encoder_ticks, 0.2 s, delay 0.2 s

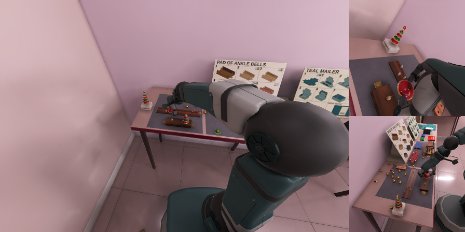R joints -20 3 115 25 0, 525 189 106, 0 0 -100, 94 35 0, 24, tips 17 20 107, 17 73 108, 6 45 64. Torso joints 476. Base. Camera 21 173 579, 70 0 -72, 0 -100 0
1816,2084,3351,2334,2047,24,17,20,107,17,73,108,6,45,64,476,0,0,2048

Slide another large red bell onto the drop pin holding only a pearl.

1815,2092,3360,2319,2048,8,17,24,106,17,69,107,6,45,64,476,0,0,2048
